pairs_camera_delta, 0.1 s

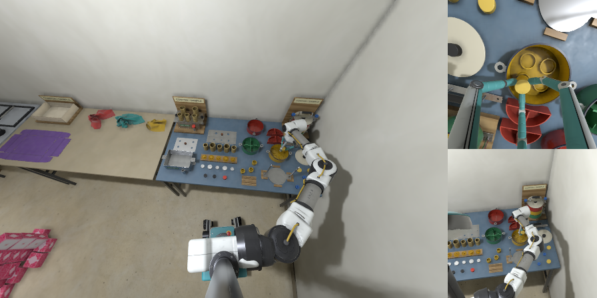R 481 -1 1212, 0 51 86, -94 -29 17, 29, tips 0 -20 198, 18 10 198, -19 10 198. Base. Head -4 59. Camera 1102, -1 -51 -86

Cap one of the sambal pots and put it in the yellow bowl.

position x=+0 y=+6 z=+10 rotation rx=+0.1 ry=+0.0 rz=+0.0 grip=+2 thumb thumb_x=+0 thumb_y=+31 thumb_z=-11 index index_x=-41 index_y=-23 index_z=-21 middle middle_x=+41 middle_y=-24 middle_z=-21 | base forward=+0 left=+0 turn_left=+0.0
